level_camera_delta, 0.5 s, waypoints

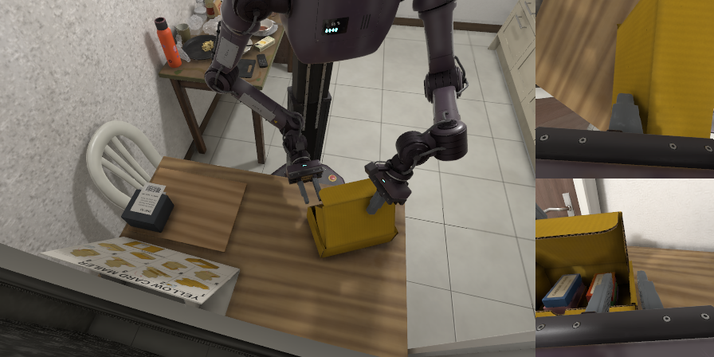R 106 788 443, 22 10 -97, -97 0 -22, 32. L 260 733 371, -28 91 -30, -21 25 95, 0. Base. Camera 906, -4 83 55, 100 5 0

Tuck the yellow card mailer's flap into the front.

R548456554545500511468 L497511512500500500500 B500500500
